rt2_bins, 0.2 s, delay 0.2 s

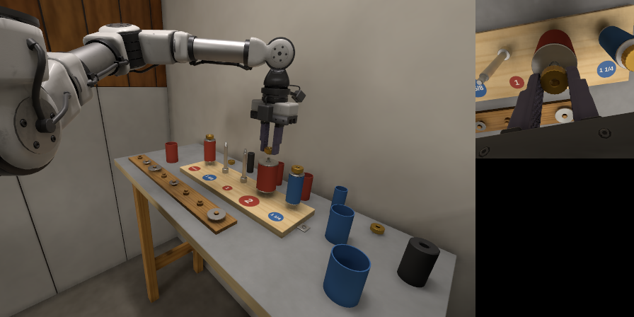R 677 -200 154, 0 0 -100, -35 -94 0, 26. Base. Camera 137 -335 327, 86 36 -35, 40 -92 4

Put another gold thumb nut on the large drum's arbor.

0 127 129 126 128 128 128 208 128 128 128
